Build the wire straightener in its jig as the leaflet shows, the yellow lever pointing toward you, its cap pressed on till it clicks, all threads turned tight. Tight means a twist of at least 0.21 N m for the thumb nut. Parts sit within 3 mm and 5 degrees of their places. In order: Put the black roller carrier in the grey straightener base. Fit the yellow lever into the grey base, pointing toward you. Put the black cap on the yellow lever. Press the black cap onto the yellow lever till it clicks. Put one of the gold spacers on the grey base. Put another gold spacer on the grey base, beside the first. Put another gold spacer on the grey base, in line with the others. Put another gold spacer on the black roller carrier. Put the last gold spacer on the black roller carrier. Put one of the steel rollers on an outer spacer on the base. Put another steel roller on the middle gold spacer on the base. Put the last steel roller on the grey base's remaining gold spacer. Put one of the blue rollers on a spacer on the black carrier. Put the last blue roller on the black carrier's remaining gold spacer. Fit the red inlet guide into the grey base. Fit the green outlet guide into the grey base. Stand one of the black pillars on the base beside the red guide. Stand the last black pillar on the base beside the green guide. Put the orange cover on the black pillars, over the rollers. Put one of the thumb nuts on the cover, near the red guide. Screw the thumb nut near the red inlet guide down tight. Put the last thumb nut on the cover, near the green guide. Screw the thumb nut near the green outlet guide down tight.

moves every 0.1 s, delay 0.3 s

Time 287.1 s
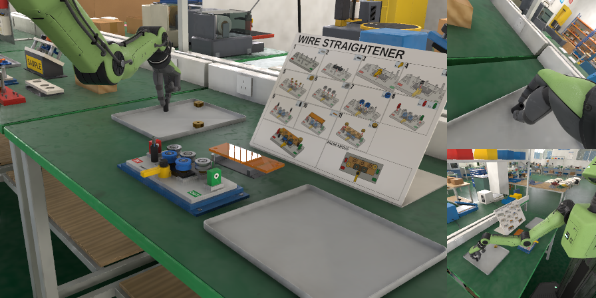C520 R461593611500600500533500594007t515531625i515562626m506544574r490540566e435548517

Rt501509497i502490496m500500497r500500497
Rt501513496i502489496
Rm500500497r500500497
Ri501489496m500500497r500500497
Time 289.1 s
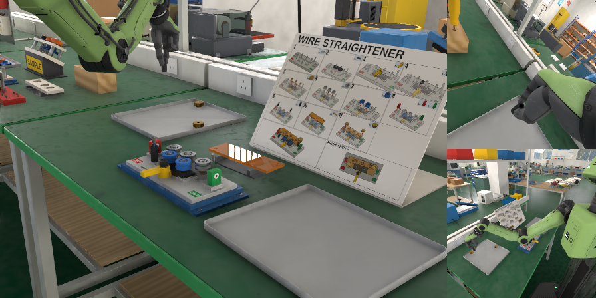C520 R461563611500600500533500594004t515533624i516558625m506545563r490543556e437542522

B492500481
B486500465
R501498497501501500500 B481501449
B476502435
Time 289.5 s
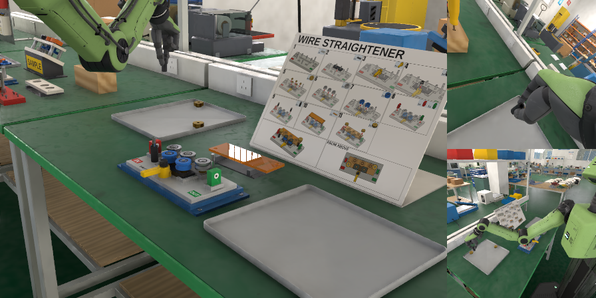C520 R461563610500600500534500594004t515533624i516558625m506545563r490543556e437542521

R501500498 B473502424
R500500499 B470503417
B468503411
R500499499 B466504410
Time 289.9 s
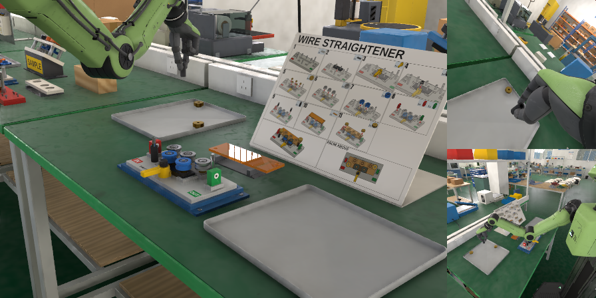C520 R476563593500600500544500590004t515533624i516558625m506545563r490543556e442542506

B467504412
B468504417
B471504425
B474503434
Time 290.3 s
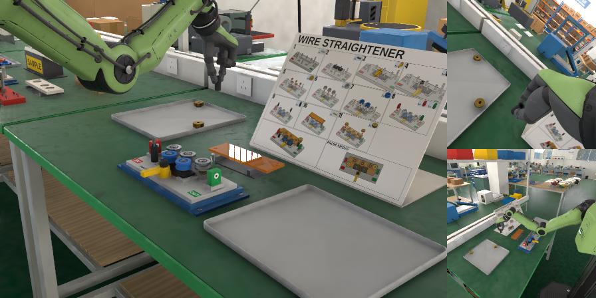C520 R502563548500600500565500576004t515533624i516558625m506545563r490543556e448542477

R500500501 B479503446
R500501502 B483502460
R500501502 B489502474
hold
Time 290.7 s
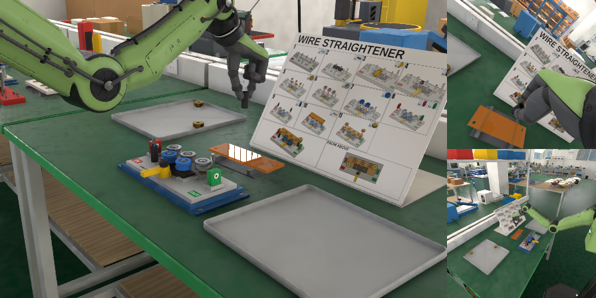C520 R515563509500600500579499561004t515533624i516558625m506545563r490543556e448542449

R500500502
hold
hold
Rt502511497
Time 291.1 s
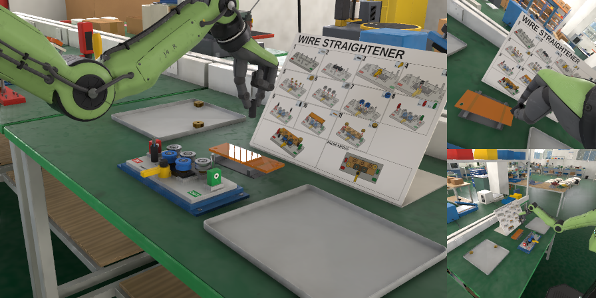C520 R517563495500600501583499556004t515533624i516558625m506545563r490543556e446542437

hold
hold
hold
R496492496 B500500500
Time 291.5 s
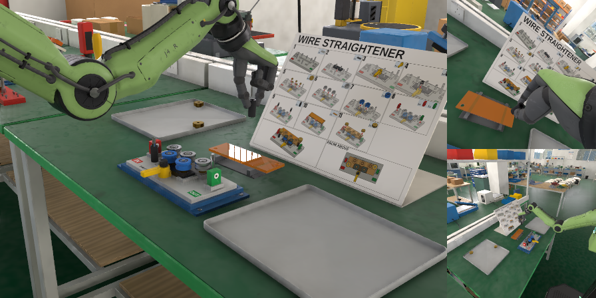C520 R517563496500600500583500556004t515533624i516558625m506545563r490543556e446542438

R491486490501501500500
R481493479500502500500
R472507469499503501500
R467514464499503501500
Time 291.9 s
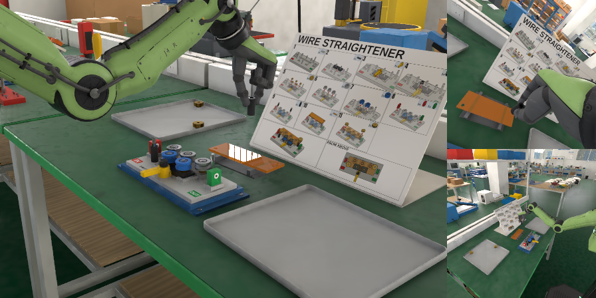C520 R516561496501600500583499556004t515533624i516558625m506545563r490543556e445542438

R467516465499503500500
R471519470499503501500
R478521477
R488521487
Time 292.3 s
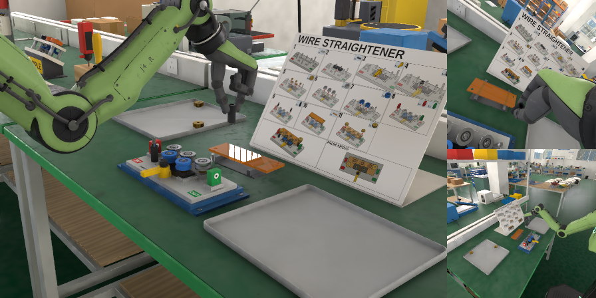C520 R506562485500600500585500553004t515533624i516558625m506545563r490543556e439552430

R496518496500501500500
R500510500
R500504500
hold
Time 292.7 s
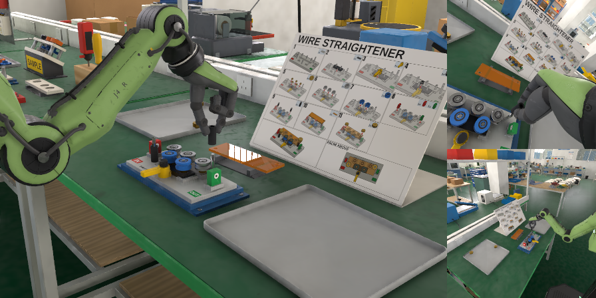C520 R496571475500600500586500551004t515533624i516558625m506545563r490543556e431561421

hold
R500499498500501500500
R501499496500502500500
hold
hold
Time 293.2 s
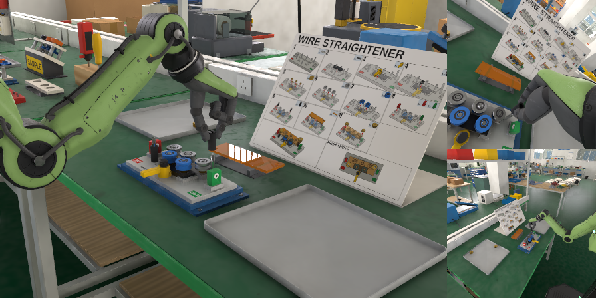C520 R496573475500600500587500550004t515533624i516558625m506545563r490543556e429562420

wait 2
R499501500
R499503499
R499504500
R500505500
